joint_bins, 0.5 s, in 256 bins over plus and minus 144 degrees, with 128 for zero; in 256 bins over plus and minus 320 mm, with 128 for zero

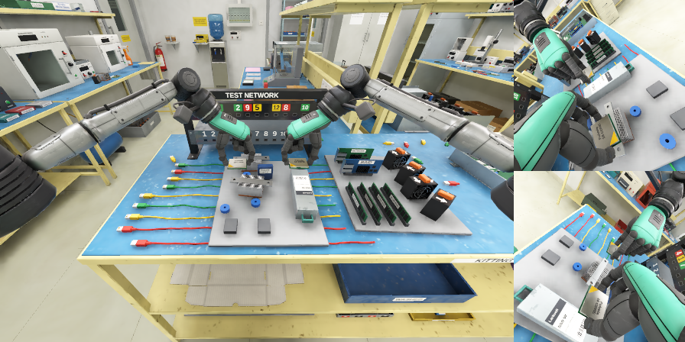R joints 95 34 -76 66 114 -81 -59, 587 -109 132, -1 1 -100, -1 100 1, 31, tips 15 14 124, 15 76 125, 6 45 63, -10 42 56, -22 42 51. L joints 94 27 -75 66 110 -76 -53, 592 53 127, 1 -1 -100, -2 100 -1, 32, tips 15 -14 124, 15 -76 125, 6 -45 62, -10 -43 56, -22 -42 51. Torso joints 219. Base. Camera 159 0 431, 79 0 -62, 0 -100 0

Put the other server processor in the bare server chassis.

128 128 128 128 128 128 128 41 128 128 128 128 128 128 128 128 128 128 128 128 128 128 128 128 128 128 128 128 128 128 43 128 128 128 128 128 128 128 128 128 128 128 128 128 128 128 128 128 119 128
